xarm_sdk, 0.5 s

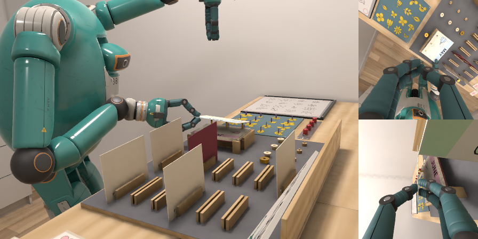R 393 -128 103, 98 6 -18, -16 -21 -96, 0, tips 0 -7 144, 12 7 146, -12 6 146. L 468 -18 336, 0 0 -100, -1 -100 0, 0, tips 0 5 145, 12 -3 146, -12 -3 146. Base. Camera 312 -1148 375, 3 96 -26, 100 -4 -5
right.set_servo_cartesian([392.8, -128.4, 103.4, -100.5, -11.3, -84.3])
right.set_gripper_position(0)
right.move_thumb(0.0, -7.4, 144.2)
right.move_index(11.5, 6.8, 145.8)
right.move_middle(-11.5, 5.6, 145.7)
left.set_servo_cartesian([468.0, -17.7, 336.0, -179.8, -0.3, -0.9])
left.set_gripper_position(0)
left.move_thumb(0.0, 5.3, 145.0)
left.move_index(11.5, -3.3, 146.0)
left.move_middle(-11.5, -3.3, 146.0)
base.move(0.0, 0.0, 0.0)

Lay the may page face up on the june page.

right.set_servo_cartesian([391.9, -128.7, 106.5, -99.3, -9.9, -84.5])
right.set_gripper_position(1)
right.move_thumb(0.0, 3.6, 138.9)
right.move_index(11.5, -1.6, 141.9)
right.move_middle(-11.5, -4.1, 140.9)
left.set_servo_cartesian([468.1, -17.7, 335.9, -179.8, -0.3, -0.9])
left.move_thumb(0.0, 4.3, 144.4)
left.move_index(11.5, -2.3, 145.9)
left.move_middle(-11.5, -2.3, 145.9)
base.move(-0.1, 0.0, 0.0)
